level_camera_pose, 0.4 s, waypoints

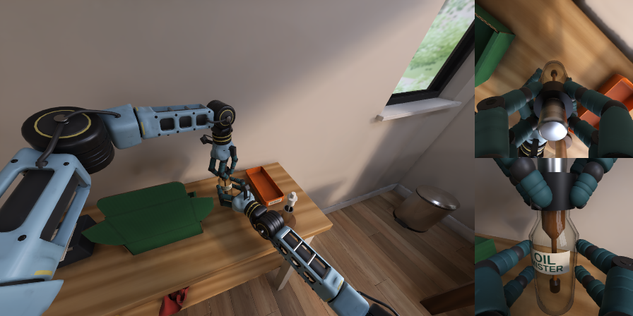R -45 471 429, -66 6 75, 75 0 66, 46, tips 18 -30 131, 19 32 131, -19 32 131, -19 -30 131. L -47 394 433, 1 100 0, 53 0 85, 22, tips 20 18 129, 19 -20 130, -19 -15 130, -19 14 130. Base. Camera 537, 0 61 80, 100 0 0
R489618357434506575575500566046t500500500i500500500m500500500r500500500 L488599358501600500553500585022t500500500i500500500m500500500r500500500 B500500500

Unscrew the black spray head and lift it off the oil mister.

R489618357435505575576500565031t500531489i499453475m499453475r499546477 L488598358501600500450500587007t499473486i500542473m500539472r500459470
